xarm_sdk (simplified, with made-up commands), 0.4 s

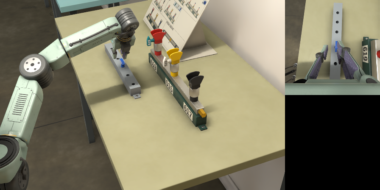R 730 466 116, -3 53 -85, 100 4 -1, 27. Base. Camera 385 -838 921, 25 75 -61, 94 -35 -5
arm.set_servo_cartesian([730.3, 466.4, 115.8, -179.6, -32.3, 92.0])
arm.set_gripper_position(192)
base.move(0.0, 0.0, 0.0)

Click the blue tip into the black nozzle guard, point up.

arm.set_servo_cartesian([745.1, 483.4, 107.9, -180.3, -35.0, 89.8])
